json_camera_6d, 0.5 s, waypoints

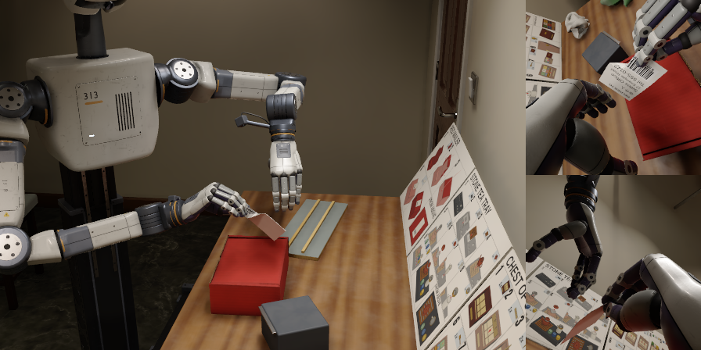R -48 82 1428, 93 37 3, 35 -86 -36, 0, tips 15 46 123, 22 53 126, 4 46 125, -12 48 121, -28 49 110. L 37 54 1495, 0 88 47, -5 -47 88, 76, tips 15 -1 124, 21 -92 126, 4 -92 125, -13 -93 122, -28 -94 107. Base. Camera 786, -2 -94 -35
{"right": {"position": [-0.048, 0.082, 1.428], "rotation": [0.109, -0.348, 0.931, 0.351, -0.863, -0.363], "gripper": 0.000, "thumb": [0.015, 0.046, 0.123], "index": [0.022, 0.053, 0.126], "middle": [0.004, 0.046, 0.125], "ring": [-0.012, 0.048, 0.121], "little": [-0.028, 0.049, 0.110]}, "left": {"position": [0.037, 0.054, 1.495], "rotation": [-0.999, 0.024, -0.049, -0.054, -0.470, 0.881], "gripper": 0.076, "thumb": [0.015, -0.001, 0.124], "index": [0.021, -0.092, 0.126], "middle": [0.004, -0.092, 0.125], "ring": [-0.013, -0.093, 0.122], "little": [-0.028, -0.094, 0.107]}, "base": [0.000, 0.000, 0.000]}

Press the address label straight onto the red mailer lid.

{"right": {"position": [-0.048, 0.080, 1.427], "rotation": [0.118, -0.349, 0.930, 0.350, -0.862, -0.367], "gripper": 0.000, "thumb": [0.017, 0.044, 0.123], "index": [0.020, 0.050, 0.124], "middle": [0.004, 0.048, 0.125], "ring": [-0.012, 0.050, 0.121], "little": [-0.028, 0.050, 0.110]}, "left": {"position": [0.036, 0.054, 1.495], "rotation": [-0.999, 0.024, -0.049, -0.054, -0.470, 0.881], "gripper": 0.076, "thumb": [0.015, -0.001, 0.124], "index": [0.021, -0.092, 0.126], "middle": [0.004, -0.092, 0.125], "ring": [-0.013, -0.093, 0.122], "little": [-0.028, -0.095, 0.107]}, "base": [0.000, 0.000, 0.000]}
